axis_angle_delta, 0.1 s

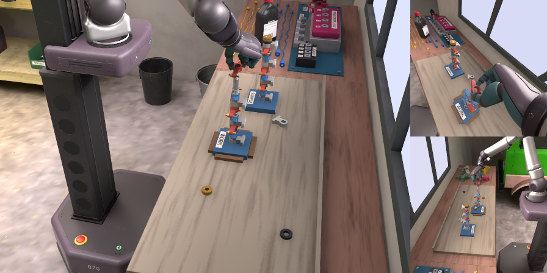R 486 -126 300, -21 31 -93, 81 58 1, 10, tips 15 29 124, 15 63 125, 7 45 63, -10 43 56, -22 41 51. Base. Camera 662 -1207 864, -19 78 -59, 97 24 0

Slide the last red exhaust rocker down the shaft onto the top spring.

position: -0.3 -0.1 -0.3; rotation: -0.01 0.51 0.86 1.0; gripper: 0.0; thumb: 0.2 1.6 -0.4; index: 0.3 -1.5 -0.5; middle: 0.0 0.0 0.0; ring: 0.0 0.0 0.0; little: 0.0 0.0 0.0
base: 0.0 0.0 0.0
